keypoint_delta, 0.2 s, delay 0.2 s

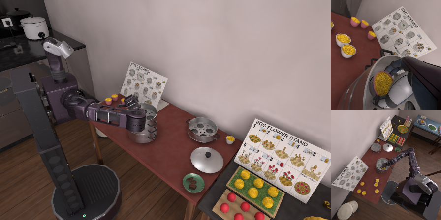R -170 874 1070, 1 100 0, 10 0 99, 47, tips 13 9 104, 20 69 105, 6 70 105, -8 35 47, -18 35 43. Base. Camera 1044, 3 61 79, 100 -4 0

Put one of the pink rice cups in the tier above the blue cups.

R500486500500500496501500505t500498500i500502500m500502500r500499501l500500500 B500500500
